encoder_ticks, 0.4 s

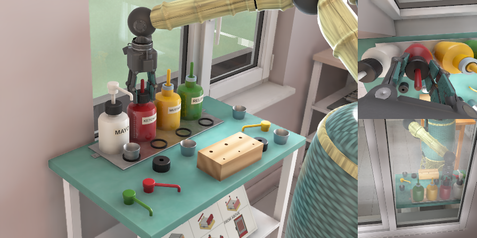R joints 124 9 52 77 -49 -72 58, 839 60 153, 1 -1 -100, -14 -99 1, 48. Torso joints 452. Camera -298 719 751, 72 -51 -46, -56 -83 5
3455,2148,2639,2920,1493,1228,2704,48,452

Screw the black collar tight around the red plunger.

3504,2107,2547,2923,1599,1279,3204,42,451
